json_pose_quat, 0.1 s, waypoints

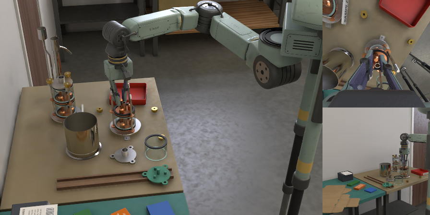R 738 3 121, -1 0 -100, -76 -65 0, 15. Base. Camera 267 1300 1026, 20 -80 -57, -97 -24 0
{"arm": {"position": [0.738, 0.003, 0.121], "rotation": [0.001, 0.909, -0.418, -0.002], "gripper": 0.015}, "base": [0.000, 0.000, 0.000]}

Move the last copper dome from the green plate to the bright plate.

{"arm": {"position": [0.738, 0.003, 0.107], "gripper": 0.010}}
